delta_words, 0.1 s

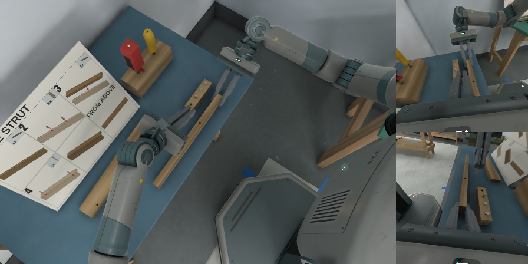R 65 982 428, -45 60 -66, -83 0 56, 18. L -30 898 353, 49 57 67, 81 1 -59, 6. Base. Camera 1002, 0 95 31, 100 0 0

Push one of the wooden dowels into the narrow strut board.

R down 1 tipaway 0 close 18 L right 8 down 4 near 4 close 6 B500500500
